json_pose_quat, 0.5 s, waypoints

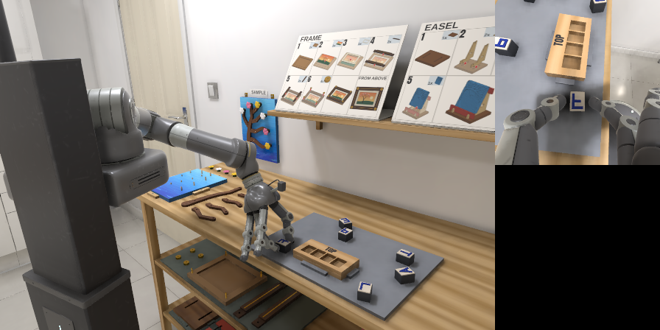R 321 -320 37, -16 -52 -84, -97 23 4, 41, tips 0 -33 176, 30 122 159, 0 31 178, -30 122 159. Camera -496 -721 555, 82 50 -30, 50 -86 -6
{"arm": {"position": [0.321, -0.320, 0.037], "rotation": [0.234, 0.599, -0.748, 0.163], "gripper": 0.041, "thumb": [0.000, -0.033, 0.176], "index": [0.030, 0.122, 0.159], "middle": [0.000, 0.031, 0.178], "ring": [-0.030, 0.122, 0.159]}}

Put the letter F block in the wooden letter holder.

{"arm": {"gripper": 0.026, "thumb": [0.000, -0.025, 0.176], "index": [0.030, 0.125, 0.157], "middle": [0.000, 0.024, 0.178], "ring": [-0.030, 0.125, 0.157]}}
